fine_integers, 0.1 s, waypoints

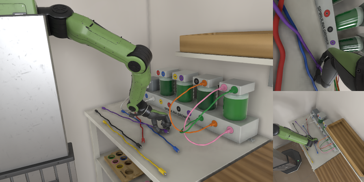R -1 -588 2, -59 -18 -79, 30 -96 0, 3, tips 18 33 106, 20 58 107, 7 44 71, -10 40 63. Base. Camera -837 -132 508, 90 -33 -28, -36 -93 -6
-147,-58802,174,28470,4295,-9869,292,1788,3298,10554,2014,5779,10690,664,4401,7085,-986,4026,6300,0,0,0

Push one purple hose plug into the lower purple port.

-128,-58783,251,28446,4297,-9865,0,1885,3908,10263,1997,4987,10397,664,4395,6781,-986,4029,5945,0,0,-2
